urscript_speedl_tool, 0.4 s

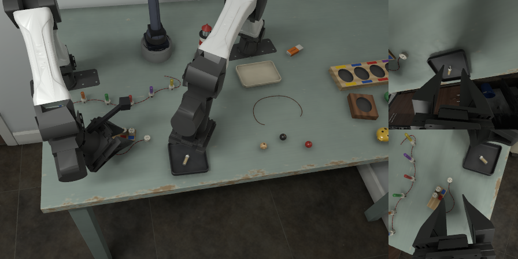R -118 787 508, 46 82 33, 62 -3 -79, 40. L 60 823 531, -8 98 -17, 94 2 -35, 40. Camera 874, 6 83 56, 100 -7 0

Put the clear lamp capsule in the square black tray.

speedl(in_tool([0.000, 0.000, 0.000, 0.00, 0.00, 0.00]), a=5) # right
rq_move(118) # right
speedl(in_tool([0.041, -0.008, -0.104, 0.05, -0.70, 0.01]), a=5) # left
rq_move(120) # left
